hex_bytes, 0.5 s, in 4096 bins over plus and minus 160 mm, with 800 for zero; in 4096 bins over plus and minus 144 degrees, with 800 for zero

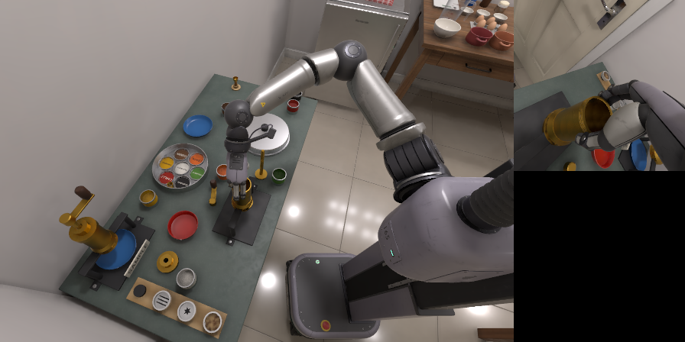R -26 607 335, 0 100 1, -8 1 -100, 47, tips 13 10 105, 20 70 106, 5 70 105, -9 36 47. Base. Camera 1652, 2 84 54, 100 -3 0

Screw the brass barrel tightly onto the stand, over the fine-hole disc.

8108128027FF80BA72999800800800800800800800800800800800800800800800
